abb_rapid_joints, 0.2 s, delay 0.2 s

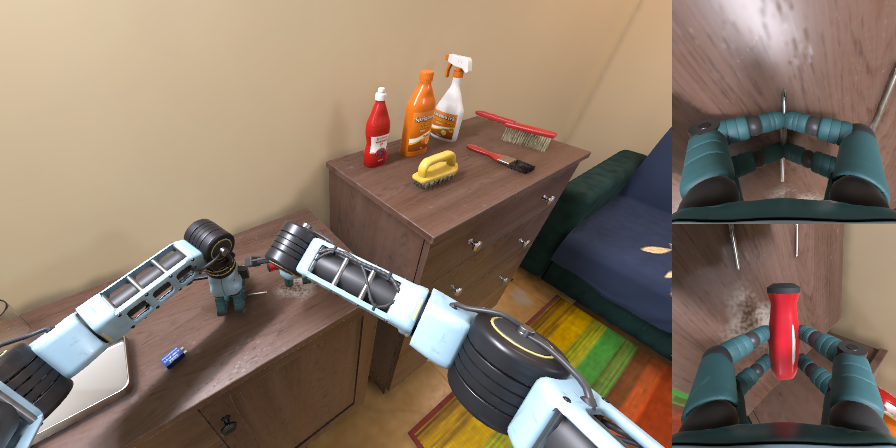R joints 68 -16 -77 57 31 -68 52, 569 197 92, 58 24 -78, 72 30 63, 23, tips 19 -19 130, 19 20 131, -19 20 130, -19 -19 130. L joints 32 48 -35 93 -130 90 47, 510 339 -8, 13 6 -99, 92 38 14, 0, tips 19 6 108, 19 -6 107, -19 -6 108, -19 6 107. Torso joints 660. Camera 138 19 571, 76 15 -63, 19 -98 0
T_ROB_R: MoveAbsJ [67.8,-16.2,-76.8,56.9,31.3,-68.0,52.4], vmax, fine, tool0;
T_ROB_R: g_MoveTo 22.9;
T_ROB_R: Set_thumb [18.6,-19.3,129.9];
T_ROB_R: Set_index [18.6,19.8,130.5];
T_ROB_R: Set_middle [-18.6,19.7,130.5];
T_ROB_R: Set_ring [-18.6,-19.4,130.3];
T_ROB_L: MoveAbsJ [32.5,48.5,-35.1,92.6,-130.1,90.4,46.6], vmax, fine, tool0;
T_ROB_L: g_MoveTo 0.0;
T_ROB_L: Set_thumb [18.6,5.8,107.5];
T_ROB_L: Set_index [18.6,-6.4,107.3];
T_ROB_L: Set_middle [-18.6,-6.3,107.5];
T_ROB_L: Set_ring [-18.6,5.6,107.5];
Set_torso [659.5];

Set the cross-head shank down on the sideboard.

T_ROB_R: MoveAbsJ [67.9,-16.2,-76.7,57.0,31.4,-68.1,52.4], vmax, fine, tool0;
T_ROB_R: g_MoveTo 8.1;
T_ROB_R: Set_thumb [18.6,6.7,117.4];
T_ROB_R: Set_index [18.6,-20.2,105.8];
T_ROB_R: Set_middle [-18.6,-20.3,105.8];
T_ROB_R: Set_ring [-18.6,19.6,106.3];
T_ROB_L: MoveAbsJ [32.2,48.5,-35.0,92.5,-130.0,90.1,46.6], vmax, fine, tool0;
T_ROB_L: g_MoveTo 16.6;
T_ROB_L: Set_thumb [18.6,17.4,108.3];
T_ROB_L: Set_index [18.6,-17.6,108.2];
T_ROB_L: Set_middle [-18.6,-17.6,108.2];
T_ROB_L: Set_ring [-18.6,18.0,108.1];
